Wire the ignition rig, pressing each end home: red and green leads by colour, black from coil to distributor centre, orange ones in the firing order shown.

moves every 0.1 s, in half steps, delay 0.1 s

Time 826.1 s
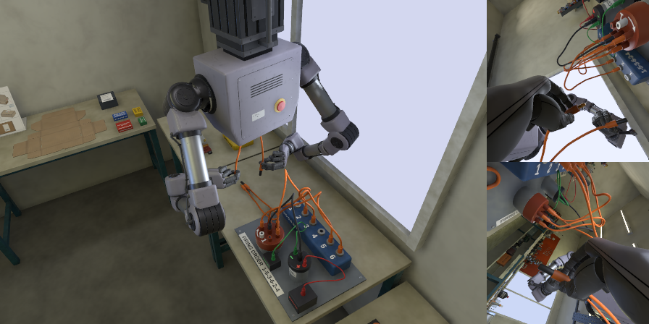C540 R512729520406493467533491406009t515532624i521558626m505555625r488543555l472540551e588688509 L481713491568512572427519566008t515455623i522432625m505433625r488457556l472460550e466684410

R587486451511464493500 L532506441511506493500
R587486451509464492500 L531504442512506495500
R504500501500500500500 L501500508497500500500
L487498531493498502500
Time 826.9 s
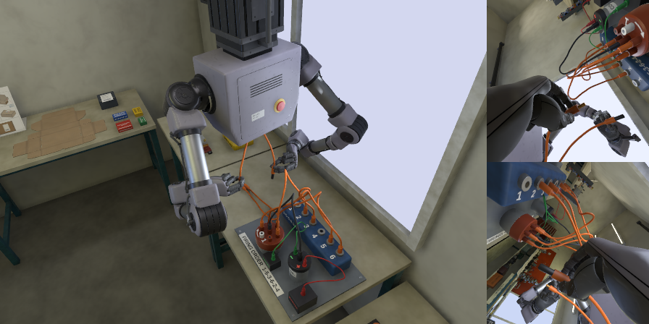C540 R524727512412499452548495413009t515532624i521558626m505555625r488543555l472540551e596682510 L485714482570506571429518569008t515455623i522432625m505433625r488457556l472460550e468679406

R495500496
R488500495
R482500493
hold
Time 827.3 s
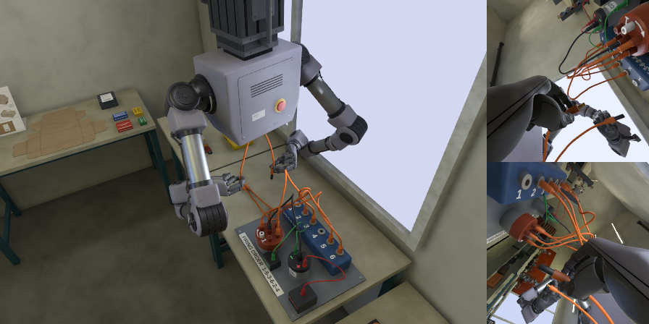C540 R522727511412499452548495412009t515532624i521558626m505555625r488543555l472540551e596682509 L486714483570506571429518569008t515455623i522432625m505433625r488457556l472460550e468679406

hold
hold
hold
hold
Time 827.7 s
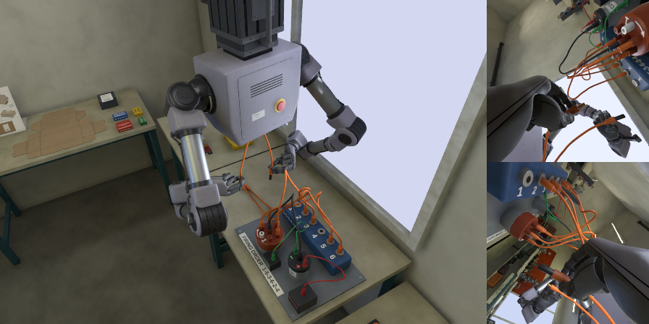C540 R521727511412499452548495412009t515532624i521558626m505555625r488543555l472540551e594683508 L486714483570506571429518569008t515455623i522432625m505433625r488457556l472460550e468679406

B500501499
B502507490
B507518475
B511528463
B511529463
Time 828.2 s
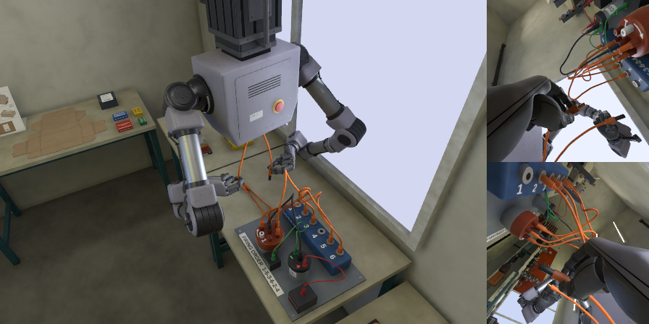C540 R520727509411499454546495411009t515532624i521558626m505555625r488543555l472540551e592683505 L483714482572506569431518571008t515455623i522432625m505433625r488457556l472460550e463679406

B506518476
hold
hold
hold
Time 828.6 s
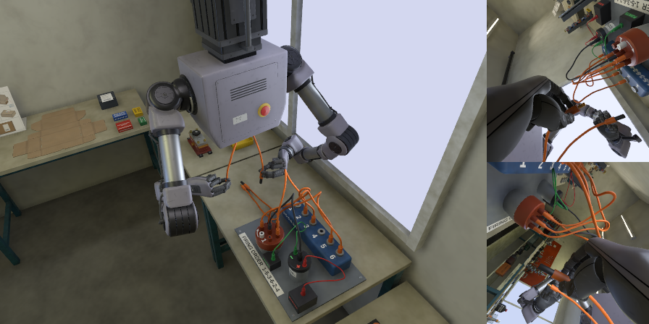C540 R512727505408499461539495408009t515532624i521558626m505555625r488543555l472540551e584683496 L473714481577506563437518575008t515455623i522432625m505433625r488457556l472460550e448679406

hold
hold
R503504497505494497500 L504500498501500498500
R507510492511490493500 L507500495504498498500
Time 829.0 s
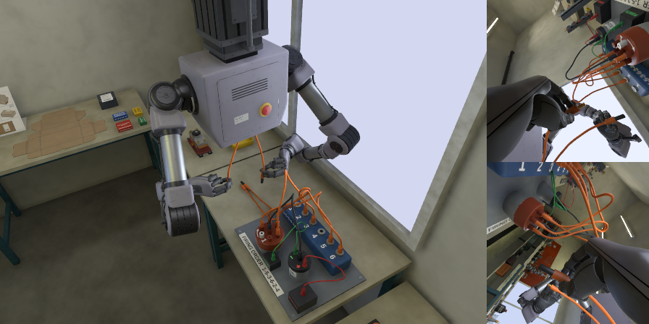C540 R513727506408499461539495408009t515532624i521558626m505555625r488543555l472540551e585683496 L474714481577506564436518575008t515455623i522432625m505433625r488457556l472460550e449679406

R511516491518484489500 L511502493507498498500
R513520488520480486500 L513502490507498498500
R515524486524476484500 L516502490508498497500
R517526486526476482500 L516502490510496498500
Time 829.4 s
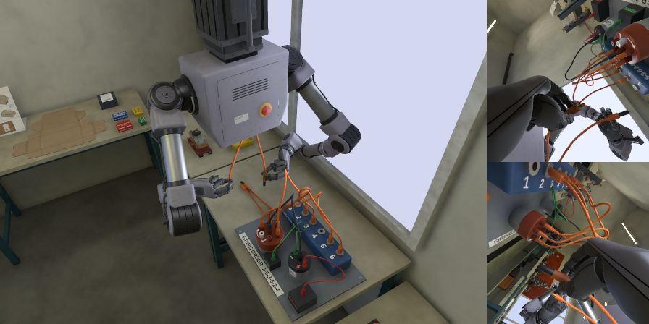C540 R514731503413510452548501412009t515532624i521558626m505555625r488543555l472540551e586682497 L476714480576503565436515575008t515455623i522432625m505433625r488457556l472460550e451678406

R520524486526476482500 L516502490510496498500
R522524487526476482500 L516502490510496498500
R523524485528476482500 L518502489510496498500
R526522488528478482500 L518502489510496498500
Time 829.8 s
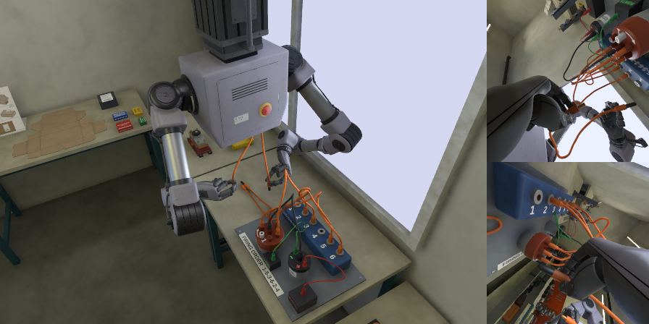C540 R519736500424529442563510423009t515532624i521558626m505555625r488543555l472540551e587681497 L479714478575497567434512574008t515455623i522432625m505433625r488457556l472460550e454676405

R528520489527478484500 L516502490510498498500
R531518492528478482500 L516502490508498499500
R532516493528478482500 L516502490508496499500
R536516494528478482500 L518502489510496498500
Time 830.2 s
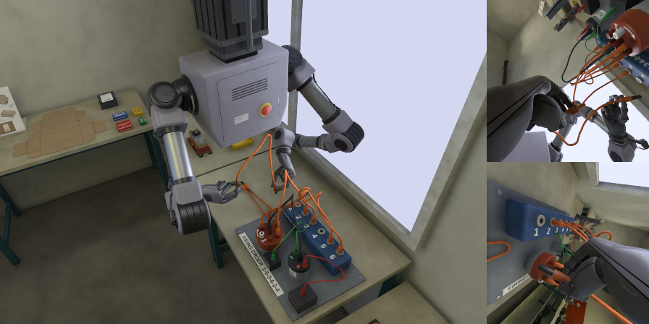C540 R525742498438549439576516436009t515532624i521558626m505555625r488543555l472540551e588679495 L483714476573492568432507573008t515455623i522432625m505433625r488457556l472460550e457674404

R538514499527480481500 L518502489510498498500
R543510500528480479500 L519504487510498498500
R550506500527480478500 L520506483508498499500
R557504499525480477500 L523510480508500499500
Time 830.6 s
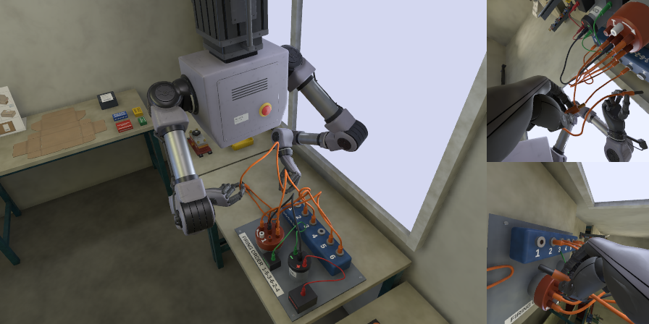C540 R533745497455568443586517451009t515532624i521558626m505555625r488543555l472540551e590675491 L486715474571486569431503572008t515455623i522432625m505433625r488457556l472460550e461672403

R569502493518482473500 L526514472507500498500
R582502484510484469500 L531518464507500495500
R593510469495486469500 L538528456502500494500
R591520452481490473500 L540536453500500494500
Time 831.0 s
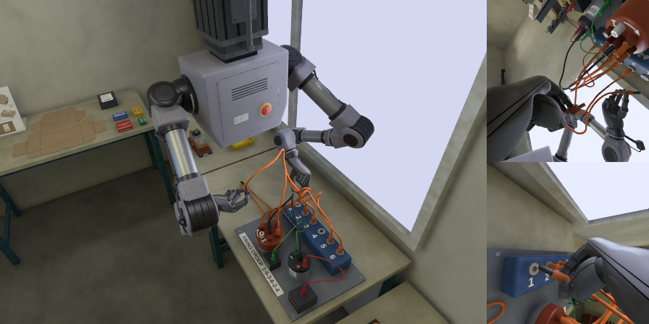C540 R546746497472581448593508463009t515532624i521558626m505555625r488543555l472540551e594669489 L491717469571482569430500572008t515455623i522432625m505433625r488457556l472460550e464669403

R576526442469492484500 L536542455495498493500
R563526436464494496500 L532542456491498492500
R549524440463494503500 L528540464490498494500
R543522444462496507500 L526538470488496495500
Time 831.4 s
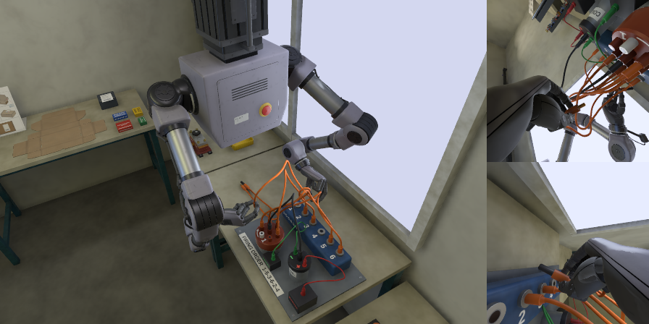C540 R565751485488573433595489471009t515532624i521558626m505555625r488543555l472540551e595667488 L499725459568480570429506571008t515455623i522432625m505433625r488457556l472460550e467669404

R534516448462500510500 L521536476489494498500
R526510448464506511500 L515536479490492502500
R516504448467512511500 L516536482490492505500
R503498450468518512500 L517534483489492507500
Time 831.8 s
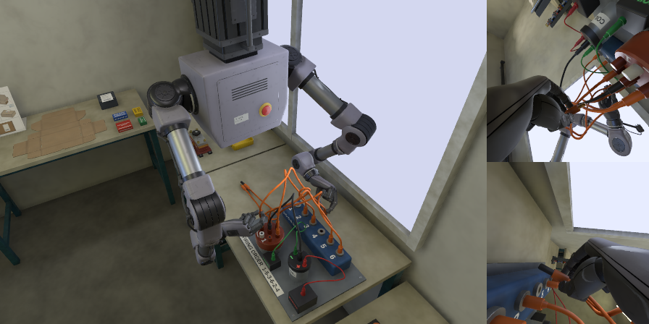C540 R572753474486555418596487475009t515532624i521558626m505555625r488543555l472540551e594668488 L503732454565483574427512568008t515455623i522432625m505433625r488457556l472460550e468671405

R494496458471520515500 L519532484489490507500
R489496467474522518500 L520532483489490507500
R487498478477526517500 L521534484489490507500
R488502487481526516500 L519534490491490508500
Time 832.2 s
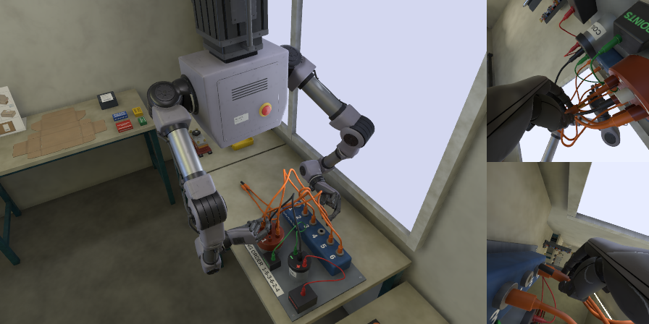C540 R571752464468531410593491464009t515532624i521558626m505555625r488543555l472540551e593670488 L507740450560492579422514561008t515455623i522432625m505433625r488457556l472460550e469671406

R490504494485524514500 L517532496493490508500
R491506495490520512500 L513528498495492509500
R494504498492516509500 L510524501496496507500
R496502499495512506500 L506518502496498505500
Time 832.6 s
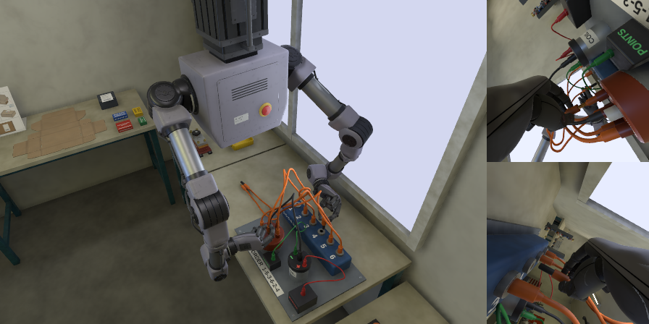C540 R568752462451517414586495450009t515532624i521558626m505555625r488543555l472540551e593672490 L510747449555499584417512554008t515455623i522432625m505433625r488457556l472460550e470672407

R497500500497508503500 L503510503497498503500
hold
hold
hold
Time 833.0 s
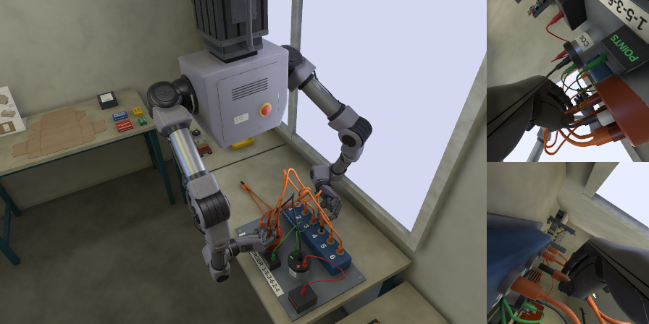C540 R567752462445513417583496444009t515532624i521558626m505555625r488543555l472540551e593672491 L511750450553502585416511553008t515455623i522432625m505433625r488457556l472460550e470672408

hold
hold
R501500498
hold
R501500498
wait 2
L500502500501500498500
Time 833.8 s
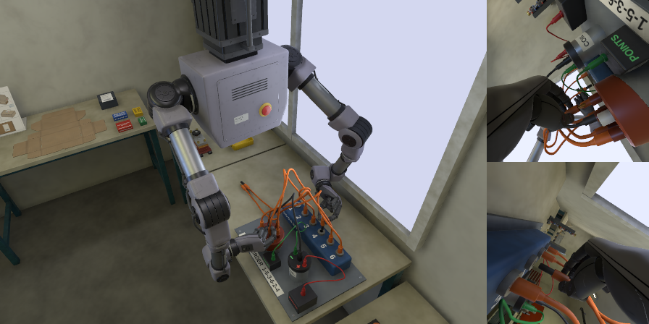C540 R567752461446514417583496445009t515532624i521558626m505555625r488543555l472540551e593672491 L511750450553502585416511553008t515455623i522432625m505433625r488457556l472460550e471672408

L500504500
L499508502
L499508502
L499508502
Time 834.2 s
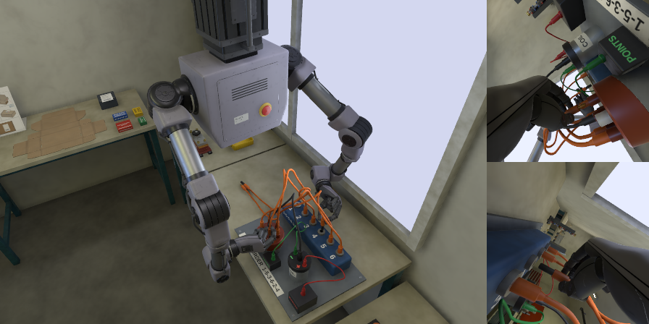C540 R567752461446514417583496445009t515532624i521558626m505555625r488543555l472540551e593672491 L511751450553501585416511553008t515455623i522432625m505433625r488457556l472460550e470673409

L500508500
L500508500
L500510500
L500510500
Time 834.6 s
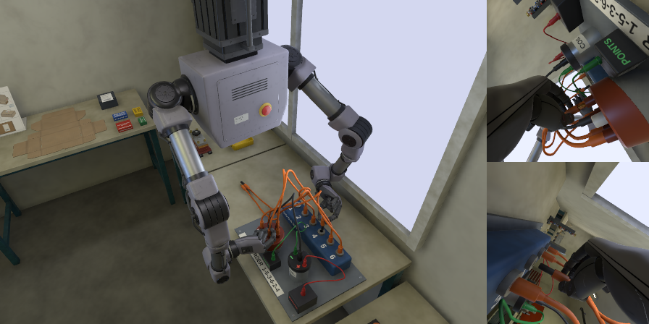C540 R567752461446514417583496445009t515532624i521558626m505555625r488543555l472540551e593672491 L511752450553501585416511553008t515455623i522432625m505433625r488457556l472460550e470675410

L500510500
L500510500
L498510499
L498510499500500500500
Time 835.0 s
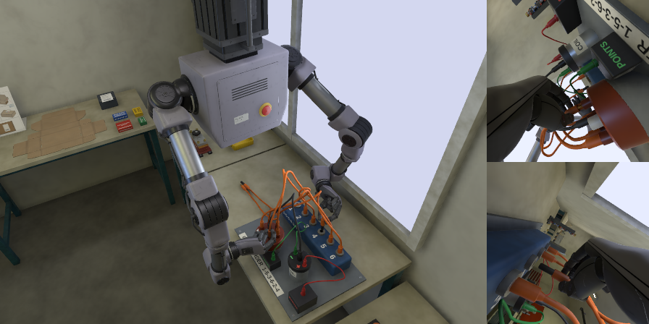C540 R568752461446514417583496445009t515532624i521558626m505555625r488543555l472540551e593672491 L511754450553500585416512553008t514455623i522432625m505432625r488457556l472460550e469676411

hold
hold
hold
L499504502t505471484i499518495m500516494r500500501l500500501
L497510500t507462475i498523492m500521491
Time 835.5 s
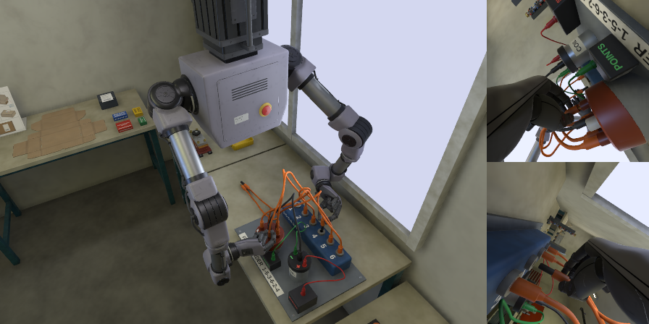C540 R567752461446514417583496445009t515532624i521558626m505555625r488543555l472540551e593672491 L511755449553500585416512553008t514455623i522432625m505432625r488457556l472460550e468678412

L497514500t508461474i498524491m500521490
R500500500 L497514500
L496514502m500522490r500500499
L496514502
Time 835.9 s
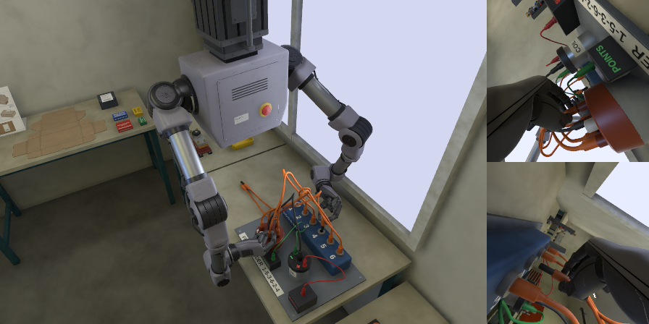C540 R568752461446514417583495445009t515532624i521558626m505555625r488543555l472540551e593672491 L511756449553500585416513553007t511454622i522433625m505432625r488457556l472460551e468679413

L495516503
L495516503
L495516503
L495516503
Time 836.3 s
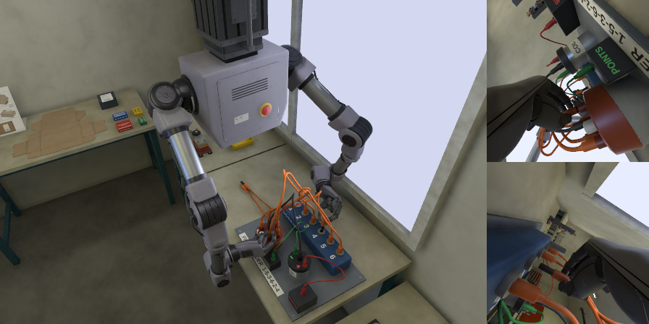C540 R568752461446514417583495445009t515532624i521558626m505555625r488543555l472540551e593672491 L511756449553499585416514553006t510453622i522433625m505432625r488457555l472460551e467680413

hold
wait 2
L493518505t512461473i498524491m500523489
L492518506
L489518507m500524489
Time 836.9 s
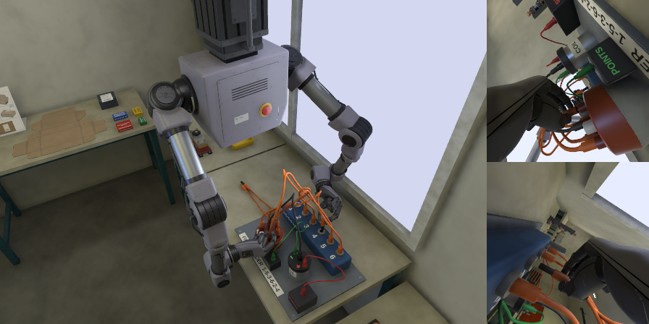C540 R568752461446514417583495445009t515532624i521558626m505555625r488543555l472540551e593672491 L511757449553499585416514553006t509453622i522433625m505432625r488457555l472460551e467680414

Li498525490
hold
L491520508
hold
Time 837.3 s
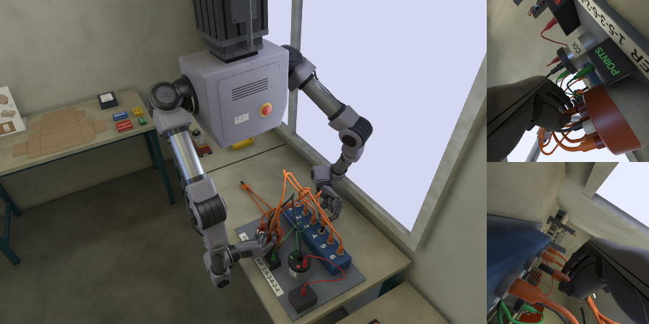C540 R568752461446514417583495445009t515532624i521558626m505555625r488543555l472540551e593672491 L511757449553499585416515553006t509453622i522433625m505431625r488457555l472460551e467680414

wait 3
L489520507
L488520508
L487522510
hold
hold
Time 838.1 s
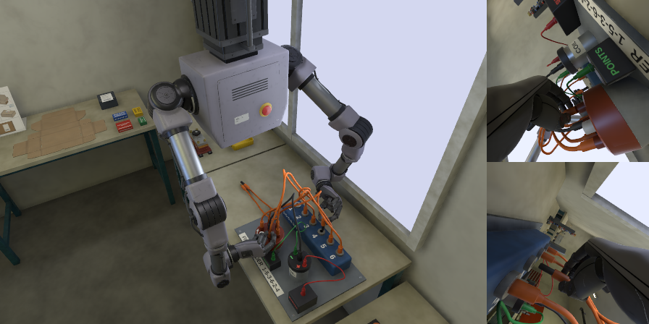C540 R568752461446514417583495445009t515532624i521558626m505555625r488543555l472540551e593672491 L511757449554499584417515553006t509452622i522432625m505430625r488457555l472460551e467681414

hold
L487522510
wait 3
L493512505500500506500t512465476i498525491m500525489
L499502502500500500500t509479488i498518495m500519493r500501503l500501502
L500502500t505505499i499508498m500509497r500502507l500501504
L500502500t503519503i500502500m500503500r500501507l501502507
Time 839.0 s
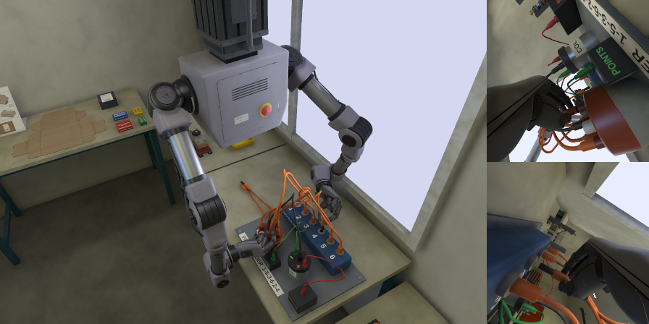C540 R567752461445514417583496445009t515532624i521558626m505555625r488543555l472540551e593672491 L511756449554498584417517553007t510454622i522433626m505431625r488458557l472460552e467681414

L494500492t504520502r500501506
L486496485t504518502r500501504l500501504
L484492479t502506501r500501503
L489490480t501500500
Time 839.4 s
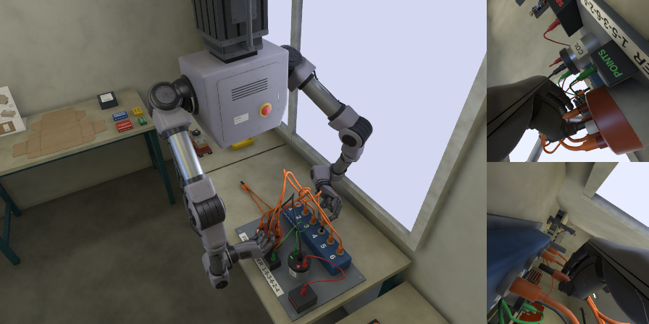C540 R568752461446514417583496445009t515532624i521558626m505555625r488543555l472540551e593672491 L510756448554499584417516553025t515473624i522434626m505433626r489459565l473462559e466680413

L499490489503500508500t500497500
L507492498507500514500
L513494503507500516500
L512496505507500514500
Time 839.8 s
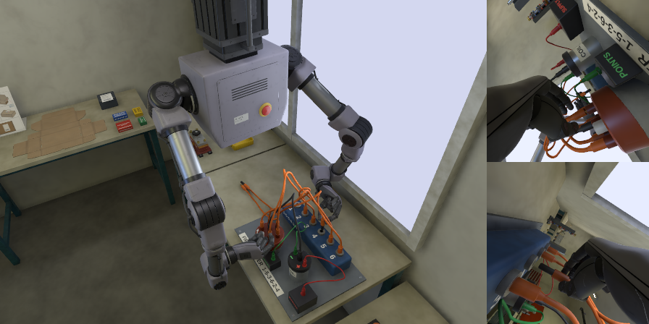C540 R568752461446514417583496445009t515532624i521558626m505555625r488543555l472540551e593672491 L510754445554500584416509554024t516473624i522434626m505434626r489460566l473462559e467676410

L509496505505500512500
L506496505505500510500
hold
hold
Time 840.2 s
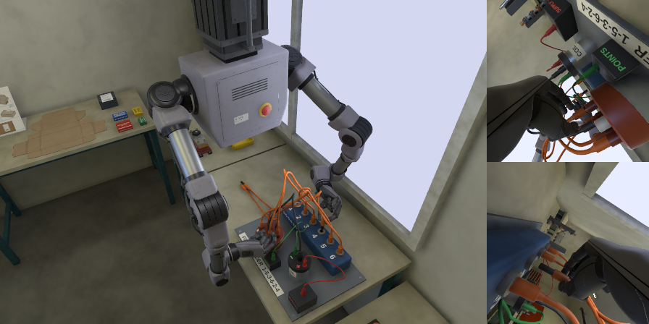C540 R568752461446514417583496445009t515532624i521558626m505555625r488543555l472540551e593672491 L511753446554501584416500554024t516473624i522434626m505434626r489460566l473462559e469673408

hold
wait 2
L505502504
L508502509
L510502513
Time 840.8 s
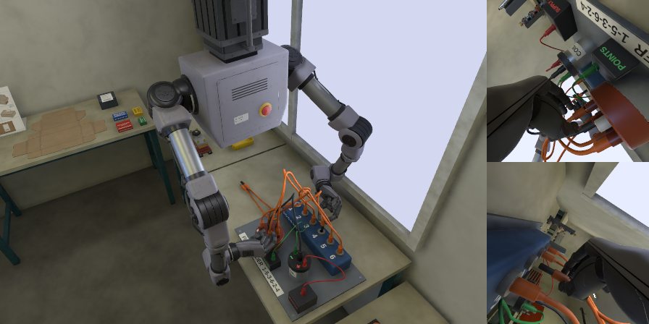C540 R567752461446514417583496445009t515532624i521558626m505555625r488543555l472540551e593672491 L512753447554501584416500554024t516473624i522434626m505434626r489460566l473462559e470672408

L508502512
hold
hold
L500500500
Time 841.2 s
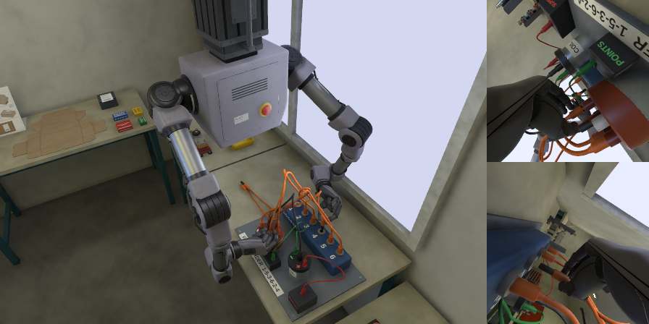C540 R568752461446514417583496445009t515532624i521558626m505555625r488543555l472540551e593672491 L513753448554501584416500554024t516473624i522434626m505434626r489460566l473462559e471673409

Lt499496500i500504500m500504500
Lt499495500i499506500m500506500
Lt500495500i499506500m500506500
Lt500495500i499506500m500506500
Lt500495500i500501500m500506500
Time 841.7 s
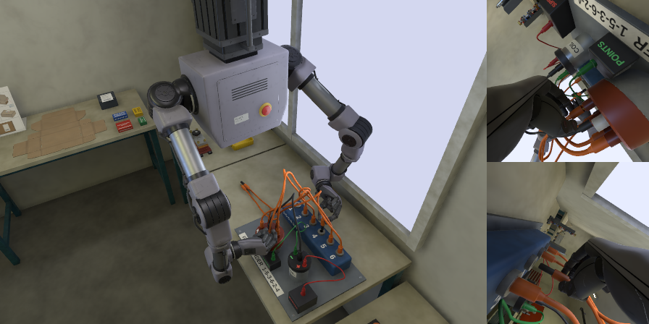C540 R568752461446514417583496445009t515532624i521558626m505555625r488543555l472540551e593672491 L513753448554501584416500554013t515468625i522439626m505440626r489460566l473462559e471673409

Lt500499500m500506500
Lt500500499i500500499m500506499
Lm500507499
Lt501493498i500504499m500504498
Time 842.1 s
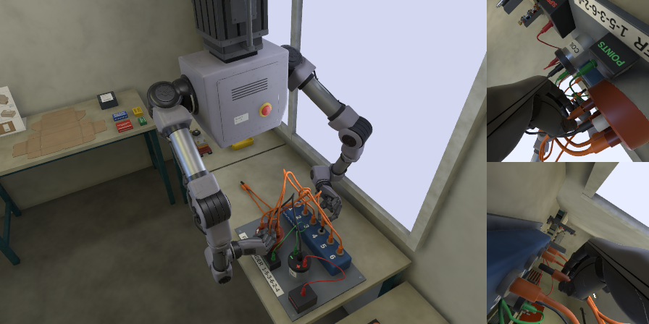C540 R568752461446514417583496445009t515532624i521558626m505555625r488543555l472540551e593672491 L513753448554501584416500554011t515468625i522440626m505444626r489460566l473462559e471673409

Lt502485496i499507498m500506496r500500498l500500498
Lt502482495i499508498m500507496r500500497
Lt502481494i499509497m500509495r500500497l500500497
Lt503479492i499510496m500510494r500500497
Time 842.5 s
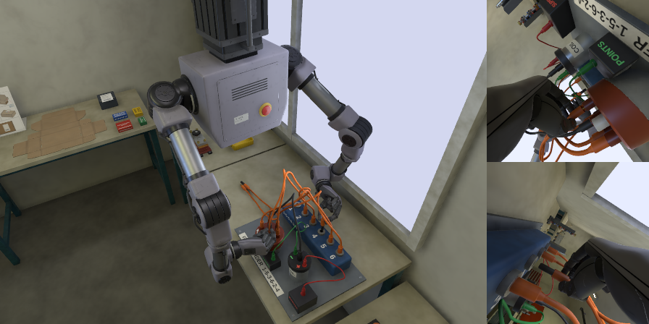C540 R568752461446514417583496445009t515532624i521558626m505555625r488543555l472540551e593672491 L513753448554501584416500554007t514465624i521442625m505445626r489460564l473462558e471673409

Lt504476491i499512496m500512494r500500497l500500498
Lt505474489i499513495m500513493r500500497l500500498
Lt505471487i499514494m500514492r500500497l500500498
Lt505470486i499515493m500515491r500499497l500499498
